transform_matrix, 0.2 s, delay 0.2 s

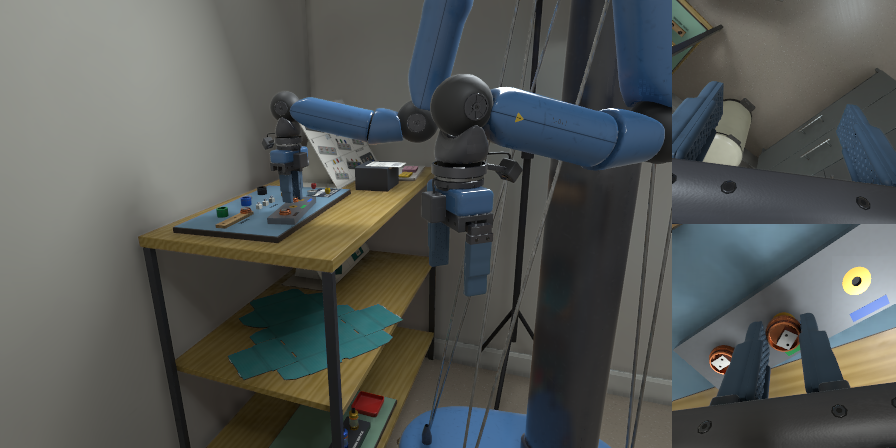R 427 -393 919, 0 0 -100, -75 -66 0, 28. L 288 215 939, 0 0 -100, 0 100 0, 94. Base. Camera 578 749 1200, -21 -93 -30, -97 24 -5
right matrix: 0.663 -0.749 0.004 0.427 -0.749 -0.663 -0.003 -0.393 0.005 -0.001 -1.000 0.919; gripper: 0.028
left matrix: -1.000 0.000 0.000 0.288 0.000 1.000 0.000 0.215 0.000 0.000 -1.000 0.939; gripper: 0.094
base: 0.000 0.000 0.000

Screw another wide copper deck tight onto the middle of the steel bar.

right matrix: 0.661 -0.750 0.003 0.427 -0.750 -0.661 -0.003 -0.393 0.004 -0.001 -1.000 0.917; gripper: 0.000
